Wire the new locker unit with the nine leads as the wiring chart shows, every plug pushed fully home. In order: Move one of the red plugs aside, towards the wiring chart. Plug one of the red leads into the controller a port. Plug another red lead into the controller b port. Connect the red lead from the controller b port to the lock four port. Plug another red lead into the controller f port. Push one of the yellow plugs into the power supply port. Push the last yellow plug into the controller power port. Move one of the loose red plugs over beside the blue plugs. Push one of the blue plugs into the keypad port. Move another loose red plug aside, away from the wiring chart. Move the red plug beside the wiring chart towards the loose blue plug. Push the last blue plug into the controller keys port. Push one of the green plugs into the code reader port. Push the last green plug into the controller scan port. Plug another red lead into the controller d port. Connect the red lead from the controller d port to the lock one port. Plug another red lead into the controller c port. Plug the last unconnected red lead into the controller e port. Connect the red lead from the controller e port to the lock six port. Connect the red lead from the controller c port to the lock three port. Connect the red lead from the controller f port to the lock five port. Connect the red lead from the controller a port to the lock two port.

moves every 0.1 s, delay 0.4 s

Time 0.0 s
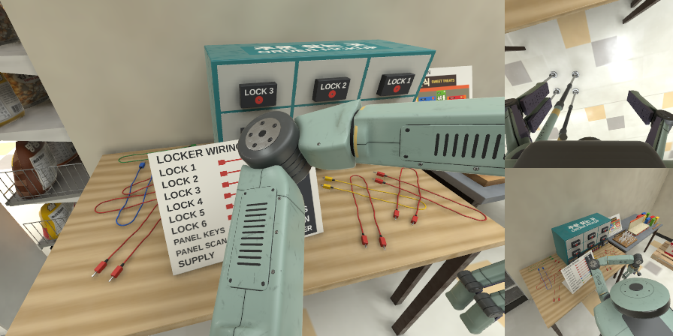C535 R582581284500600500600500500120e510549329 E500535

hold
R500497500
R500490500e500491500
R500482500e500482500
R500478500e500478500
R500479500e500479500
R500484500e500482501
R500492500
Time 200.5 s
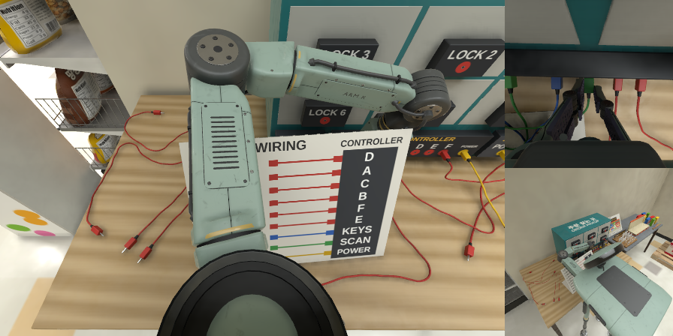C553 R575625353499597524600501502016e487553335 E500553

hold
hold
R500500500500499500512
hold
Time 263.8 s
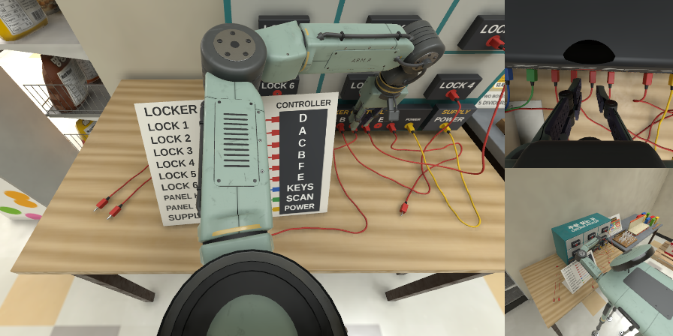C553 R577614378499597525600500505028e493551335 E500553

R459467495498485499500e470487488
R455465494498483498500e467497489
R452465494498482498500
R450465493498481498500
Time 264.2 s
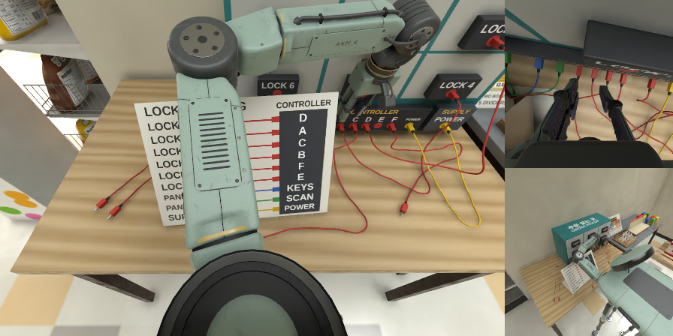C553 R565603376497597524598498520036e483548333 E500553

R449465491498481499500
R448467489498481499500e467484474
R448470487498481498500e466485471
R448471485498481497500e467488470
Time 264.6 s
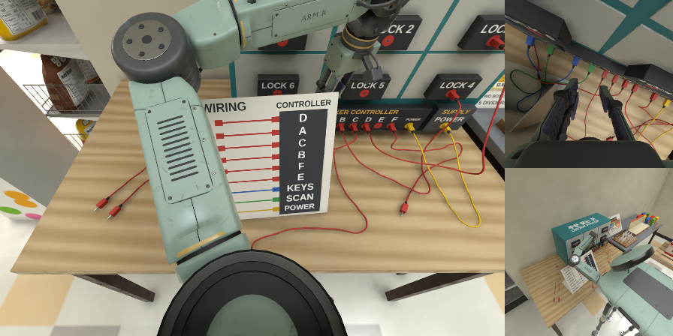C553 R546588373495598521590495544036e469545327 E500553

R448473484498481497500e468491469
R448476482498482497500e469493467
R446478480498482497500
R446482478498481497500
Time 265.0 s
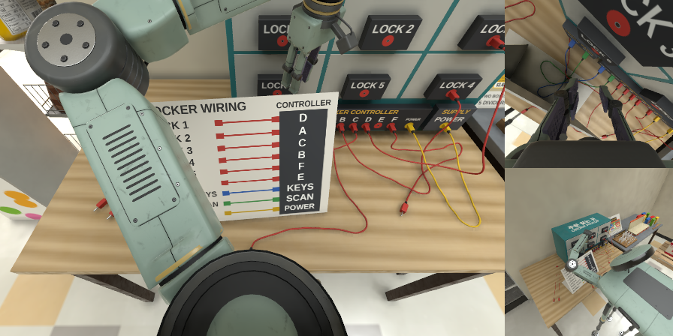C553 R523574368493598517574493567036e454539316 E500553

R446487477498480498500e472494456
R444492475499479498500e473493451
R444496474499479498500e474500452
R445502473499479498500e476508455
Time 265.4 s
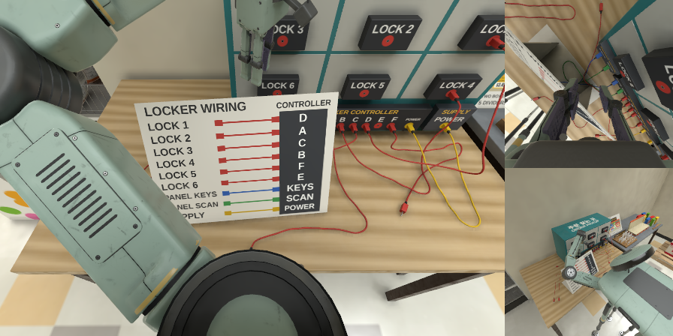C553 R500564360494599514552491585036e439536301 E500553

R445508473499479499500e479510455
R447513472498479500500e482511455
R448517473498479500500e485512456
R448522475498478500500
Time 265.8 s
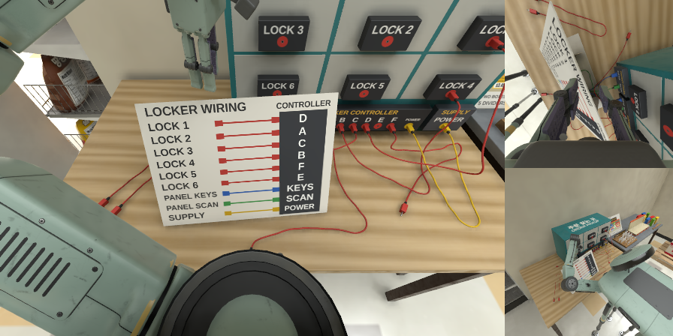C553 R474561347494599511519491598036e425536276 E500553

R449527477498478501500e493507456
R453531481498478502500e499498459
R454535483498478502500e499503467
R457539488497478502500e497509479
